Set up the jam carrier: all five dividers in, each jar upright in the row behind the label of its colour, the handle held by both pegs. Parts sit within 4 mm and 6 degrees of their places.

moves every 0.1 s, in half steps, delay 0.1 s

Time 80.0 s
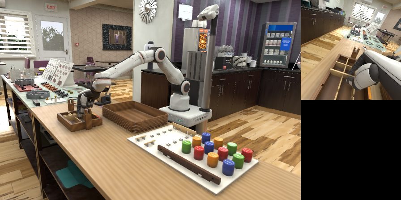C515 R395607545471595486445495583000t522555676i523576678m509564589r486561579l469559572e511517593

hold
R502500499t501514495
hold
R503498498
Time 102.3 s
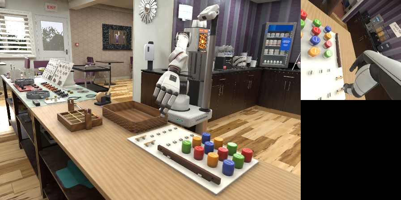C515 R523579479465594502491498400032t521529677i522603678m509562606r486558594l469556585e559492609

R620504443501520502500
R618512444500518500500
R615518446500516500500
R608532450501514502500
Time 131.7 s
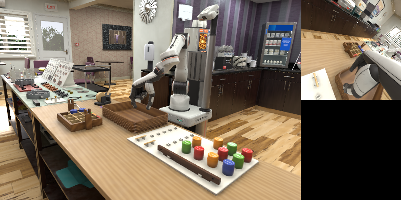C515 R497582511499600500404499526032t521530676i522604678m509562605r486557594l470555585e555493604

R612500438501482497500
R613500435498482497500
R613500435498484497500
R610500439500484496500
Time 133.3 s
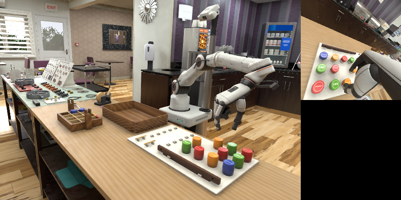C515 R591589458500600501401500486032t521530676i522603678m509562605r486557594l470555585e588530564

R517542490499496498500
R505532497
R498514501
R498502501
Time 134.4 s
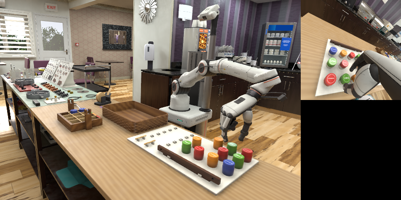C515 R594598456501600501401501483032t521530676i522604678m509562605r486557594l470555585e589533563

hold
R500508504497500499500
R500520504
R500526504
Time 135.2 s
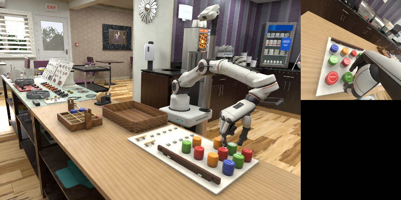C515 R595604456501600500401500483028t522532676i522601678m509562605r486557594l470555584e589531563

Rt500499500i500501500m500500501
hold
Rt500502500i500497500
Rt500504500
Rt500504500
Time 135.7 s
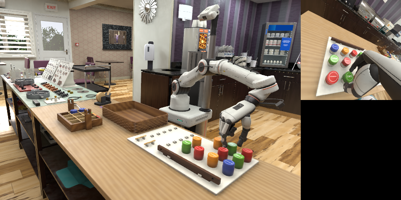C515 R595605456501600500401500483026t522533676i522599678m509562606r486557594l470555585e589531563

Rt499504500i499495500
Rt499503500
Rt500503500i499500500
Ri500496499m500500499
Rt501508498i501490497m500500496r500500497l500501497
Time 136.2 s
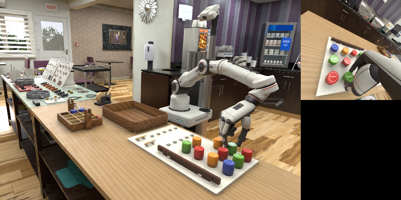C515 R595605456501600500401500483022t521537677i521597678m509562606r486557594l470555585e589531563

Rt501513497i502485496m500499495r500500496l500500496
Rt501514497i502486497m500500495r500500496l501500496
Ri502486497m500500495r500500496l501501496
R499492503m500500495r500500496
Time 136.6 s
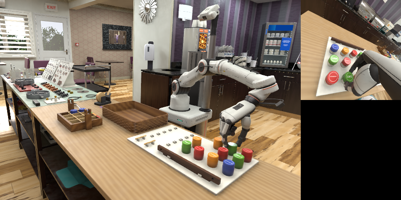C515 R595605456501600500401500483020t521537676i522595678m509561600r486557589l470556580e589531563

R499484503m500500496r500501496l500501497
R498468501m500500496r500501496l500501497
R499458503i501487497m500500496r500501496l500501497
R499448503m500500496r499501496l500501497
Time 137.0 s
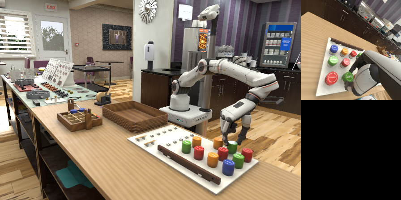C515 R594601456501600500401500483020t521537676i522595678m509562594r486558584l470557576e589531564

R499444503
R499450503t501513497i502488497m500502498r499502498l500501498
R499466503t501512497m500502498r500502498
R499482503l500501499
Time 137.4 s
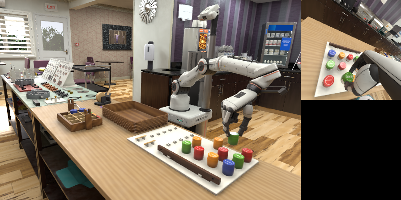C515 R595590456501600499401501483020t521537676i521595678m509563590r486559581l469559573e589531564

Rm500501499r500502499
hold
hold
R495478503
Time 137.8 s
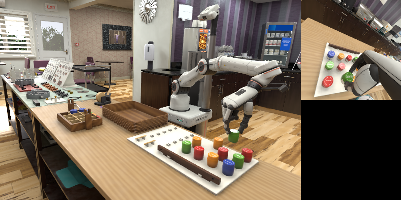C515 R595589456501600500401501483021t521537676i521595678m509564589r486561580l469560572e589531564

R485458507
R459438518
R430432531
R406440542500502500500t501513497i502487497
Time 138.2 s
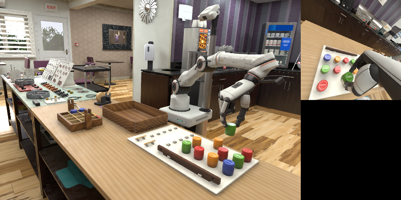C515 R586578459501600499401500483021t521537676i521595678m509564589r486561580l469560572e584522568

R392460546
R384474548
R385482550
R382488552501502502500
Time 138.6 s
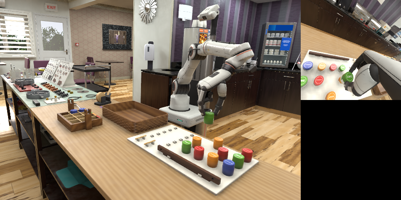C515 R561572469501600499401501484021t521537676i522595678m509564589r486561580l469560572e572506581

R383492551501504502500
R381496550
R384496548
R384496548499504503500
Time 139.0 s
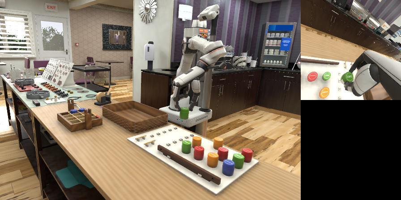C515 R535571479501600500401501485021t521537676i522595678m509564589r486561580l469560572e563498593

R383496551
R385498550501504502500
R382498549
R379496548
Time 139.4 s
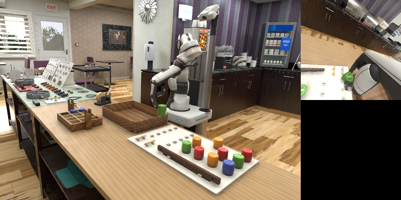C515 R510571490501600500401501487021t521537676i522595678m509564589r486561580l469560572e556495601

R382496549499502503500
R381496550499504503500
R385498550
R382496549499504503500
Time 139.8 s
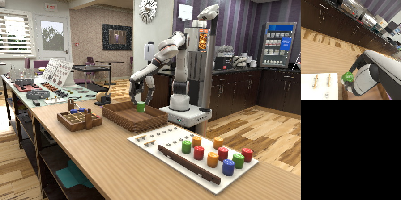C515 R484571500501600500401501489021t521537676i522595678m509564589r486561580l469560572e550494605

R381496550
R381496550
R382498549500502504500
R384498548500504504500
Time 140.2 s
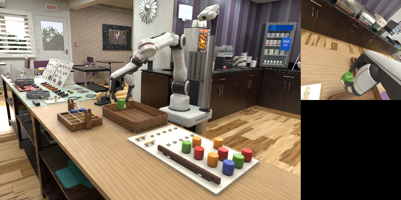C515 R457571510501600501400501490021t521537676i522595678m509564589r486561580l469560572e543495606

R384496548499504503500
R382496549
R382496549499502503500
R386498547
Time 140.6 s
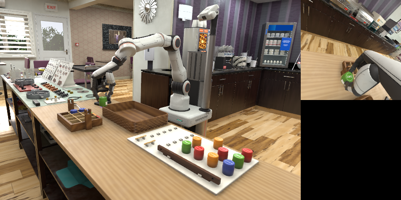C515 R432571521501600501400501492021t521537676i522595678m509564589r486561580l469560572e533498604

R384502548499504503500
R384506548
R384510548
R384518548
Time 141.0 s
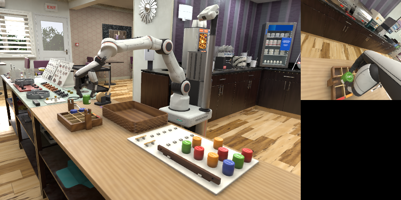C515 R406572531502600501400502494021t521537676i522595678m509564589r486561580l469560572e519506602

R389528545500502504500
R402542539
R417552533498502504500
R444556523498502504500
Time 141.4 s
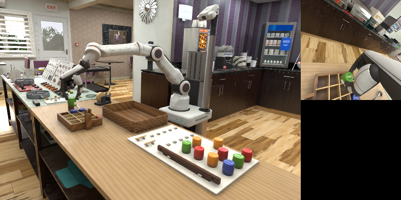C515 R384581540501600501400501495021t521537676i522595678m509564589r486561580l469560572e505518600

R466554514
R486542504
R496528500
R502512499
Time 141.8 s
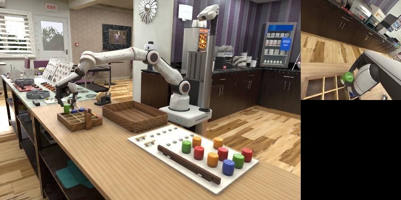C515 R379591542500600501400500495021t521537676i522595678m509564589r486561580l469560572e501521600

R502504499t502514497i501488497
hold
hold
hold
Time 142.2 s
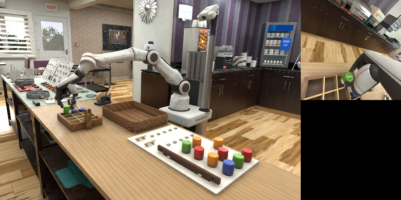C515 R379592542500600501400500495021t521537676i521595678m509564589r486561580l469560572e501521600

hold
R504496500
hold
hold
R503498501
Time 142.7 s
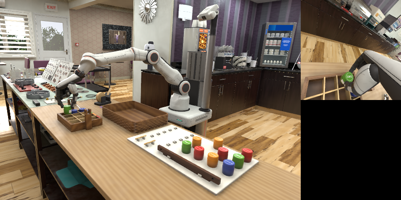C515 R379592541500600501400500495021t521537676i521595678m509564589r486561580l469560572e502521600

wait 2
R503508501
R503518501
R503532501
R501538502
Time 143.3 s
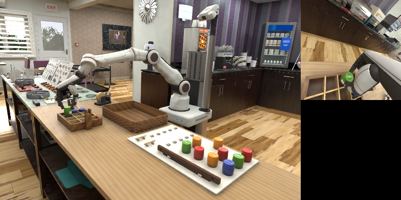C515 R380595541500600501400500495021t521537676i521595678m509564589r486561580l469560572e501521600

R502538503
R501530502
R503520501
R503514501t501510498i502491498
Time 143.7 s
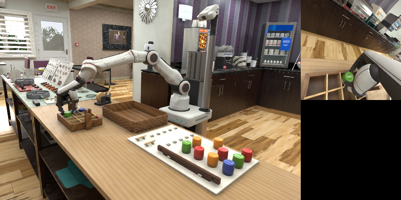C515 R380603541500600501400500495021t522537676i521595678m509564589r486561580l469560572e501522600

Rt500503499i500497499
Rt500499500i500501500
Rt500499500i500501500
Rt500498500i500502500
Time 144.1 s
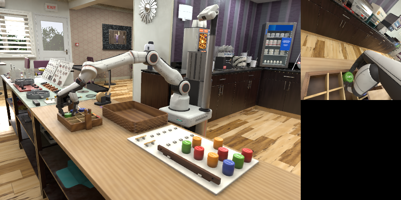C515 R380604541499600501400500495023t521536676i521596678m509564589r486561580l469560572e501522600

Rt500498500i500502500
Rt500496500i500504500
Ri500504500
Ri500504500
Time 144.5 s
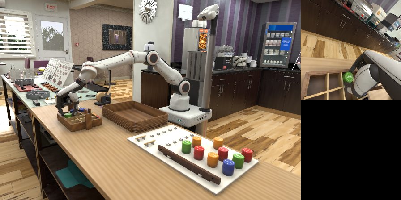C515 R380604541500600501400500495028t521532676i521600678m509564589r486561580l469560572e501522600

hold
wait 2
R501496502
Rt501500500
Ri500499500m500499503r500499502l500499502
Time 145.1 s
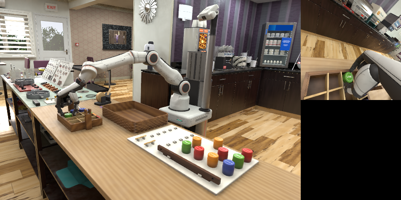C515 R380604541500600501400500495030t521532676i521602678m509564589r486561580l469560572e501522600

Rm500499508r500500505l500500504
Rt499500500m500499508r500497508l500499505
R503494501m499500509r500499504l501497508
R503478501i500501500m499499508r500496506
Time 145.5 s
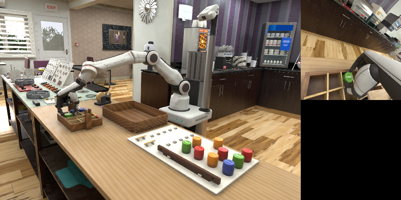C515 R380604541500600501400500495029t521532676i521601678m509563597r486559586l468558577e501522600

R506458499m500500503r500497505l501499503
R521430489500496500500m500500503l501500502
R545414477500492500500t500498500i500501500m500500503r500500503l501500502
R573416462500490500500m500500503r500501502
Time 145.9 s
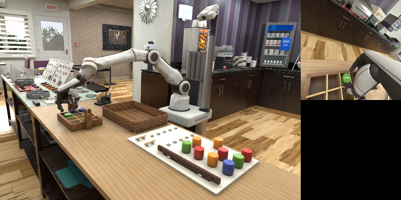C515 R383593540499600500400499493029t521532676i521603678m509562603r486556592l469556583e505517601

R594438451502490499500l500499502
R606460444501490497500m500500501
R611472443501488497500
R609482445501486497500
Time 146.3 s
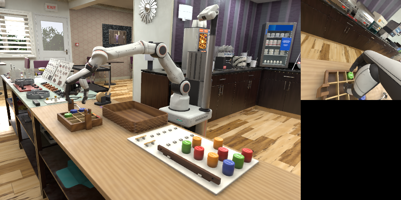C515 R403581529499600500401499486032t521530676i521604678m509562605r486557593l469555585e519506602

R613488442501484497500
R613496442501484497500
R614498441501484497500
R613498442501484497500
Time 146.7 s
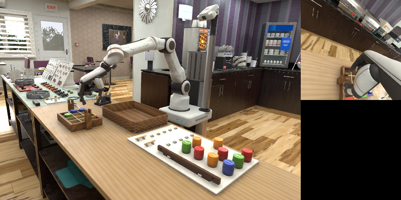C515 R427579516499600501403499474032t521530676i521604678m509562605r486557593l469555585e531499603

R616500440501482497500
R613500442501482497500
R614500441500480496500
R611500443500480496500
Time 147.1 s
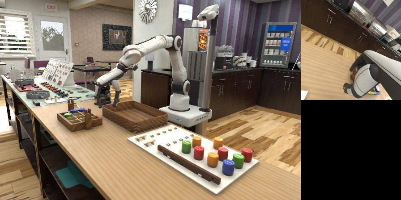C515 R452579503499600501408499462032t521530676i521604678m509562605r486557593l469555585e541496604

R613500442501480497500
R613498442499482498500
R613498442499482498500
R611500443501480497500
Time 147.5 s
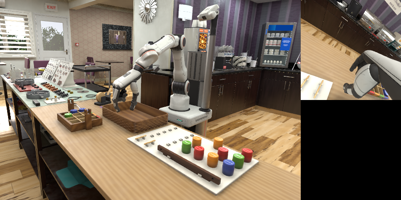C515 R477579490499600501414500449032t521530676i521604678m509562605r486557593l469555585e547495603

R613500442500480496500
R613498442498480497500
R611498443498480497500
R613500442499480498500
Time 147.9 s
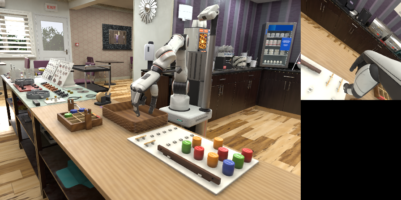C515 R501579478499600501423500437032t521530676i521604678m509562605r486557593l469555585e552496599

R611498443499482498500
R613498442498482497500
R611498443498482497500
R613498442499482498500
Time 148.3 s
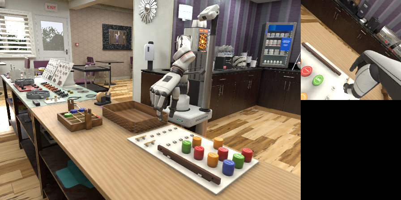C515 R526579465500600501432501427032t521530676i521604678m509562605r486557593l469555585e557499592

R608498443499482498500
R610498442499482498500
R611500443499484498500
R611502443498486497500
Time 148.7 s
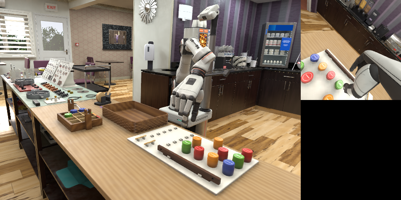C515 R551579452499600502442501418032t521530676i521604678m509562605r486557593l469555585e564505582

R609508445498486497500
R607516446499486498500
R606524444497488499500
R592536451497490499500
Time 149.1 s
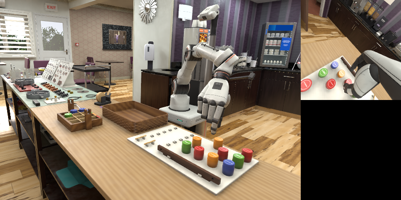C515 R575582439499600503451502413032t521530676i521604678m509562605r486557593l469555585e572517570

R578546459496492498500
R554552474498494497500
R531552486498494497500
R512542493
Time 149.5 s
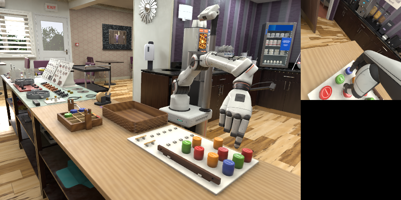C515 R590592431500600502456502410032t521530676i521604678m509562605r486557593l469555585e577527563

R502530499497498499500
R498512501
hold
hold
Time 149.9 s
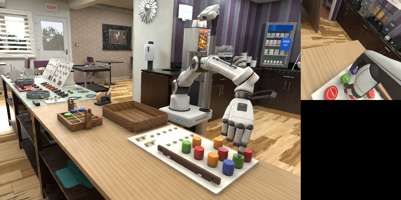C515 R591598431500600502457501410032t521530676i521604678m509562605r486557593l469555585e578527563

R498498504
hold
R499500503
R499508503
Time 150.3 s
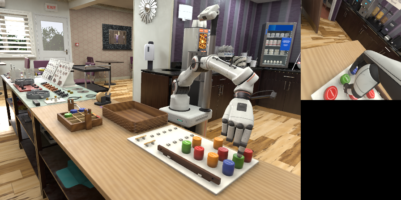C515 R591598431500600501457501410032t521530676i521604678m509562605r486557593l469555585e577527563

R499520506
R497526507497500499500
R498524504t501501500i500499500
R498516504t500502500i500498500l501500499
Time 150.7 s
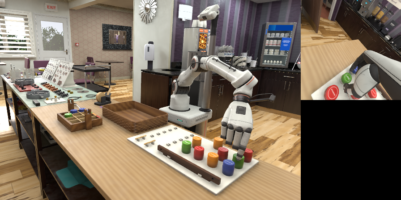C515 R591603431500600500458501409032t521530676i521604678m509562605r486557593l469555585e577526563

R499510503t501507499i501494499m500500497r500501497l501501497
R499504503t500500501i500501500m499500500r500500501l501500500
Rt500504500i500496500m500500499r500500499l500500499
Rt499497501i499501501m500500502r500500502l500500501
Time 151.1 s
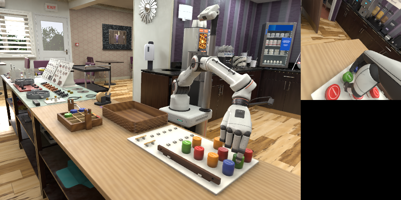C515 R591605431500600500458500409027t521533676i522602677m509562604r486557593l470555584e577526563

Rt500503499i500498500m500500501r499500500
Rt500501500i500499500r500500501
Rt500505500i500496500
hold
Rt500504500i499496500
Rt500498500i499495500
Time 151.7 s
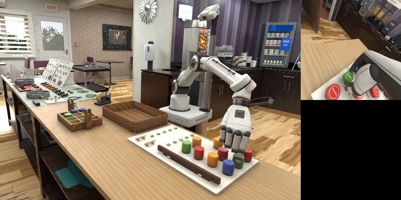C515 R591605431500600500457500409022t521537677i522598678m509561605r486557593l470556584e577526563

Rt500503499i500496499
Rt500510498i501491498m500500496r500501497l500500497
Rt501517496i502487496m500500495r500500496l501501496
Rr500500496
